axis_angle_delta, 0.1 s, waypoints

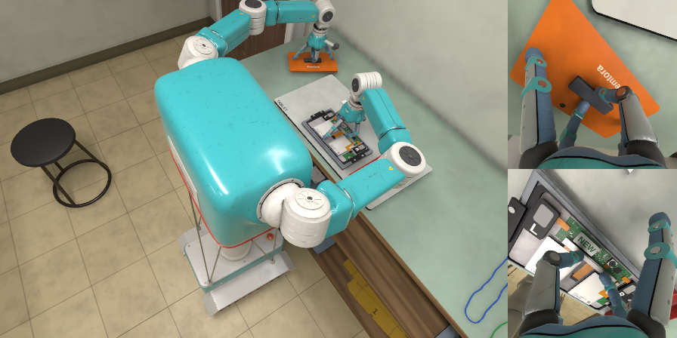R 468 8 46, -3 0 -100, 4 -100 0, 35, tips 0 -25 123, 90 0 113, 0 24 122, -92 0 112. L 601 393 31, 0 0 -100, -46 -89 0, 16, tips 0 14 122, 85 0 118, 0 -15 123, -85 0 118. Base. Camera -171 -426 889, 27 44 -85, 88 -48 3

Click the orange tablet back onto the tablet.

right position: 0.0 -0.1 0.3; rotation: 1.00 -0.03 -0.02 0.1; gripper: 4.2; thumb: 0.0 -0.2 0.1; index: 0.5 0.0 -0.3; middle: 0.0 0.4 0.1; ring: -0.4 0.0 -0.3
left position: -1.1 -2.8 3.9; rotation: 0.16 0.98 -0.08 0.3; gripper: 0.1; thumb: 0.0 -2.0 -1.2; index: 0.1 0.0 0.0; middle: 0.0 3.0 -2.1; ring: -0.1 0.0 0.0
base: 0.1 0.0 0.0
